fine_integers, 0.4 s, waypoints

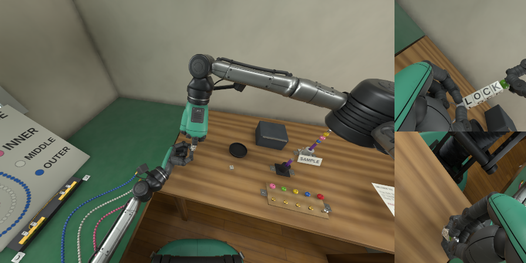R 453 2 944, 39 13 -91, -92 5 -38, 3, tips 16 36 124, 24 54 126, 6 53 125, -10 43 56, -22 42 51. L 452 13 857, 26 -97 0, -97 -26 1, 0, tips 18 -36 106, 19 -55 108, 7 -44 67, -10 -42 59, -22 -41 54. Base. Head 0 38. Camera 147 0 1282, 69 0 -72, 0 -100 0
45308,208,94432,-19221,19717,-2561,267,1571,3600,12448,2422,5397,12553,621,5336,12495,-979,4263,5589,-2193,4198,5089,45239,1334,85750,14027,-10675,13973,0,1804,-3632,10612,1909,-5539,10788,655,-4444,6688,-969,-4226,5909,-2171,-4078,5389,0,0,0,10,6633

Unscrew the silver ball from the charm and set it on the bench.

45492,110,94429,-24081,10625,-1115,35,1571,4800,12048,2222,4794,12353,566,4933,12320,-993,4237,5561,-2150,4177,5137,45224,1331,85764,14024,-10676,13973,0,1842,-3949,10408,1946,-5284,10668,653,-4449,6662,-974,-4223,5904,-2147,-4080,5404,-3,-1,0,18,6633
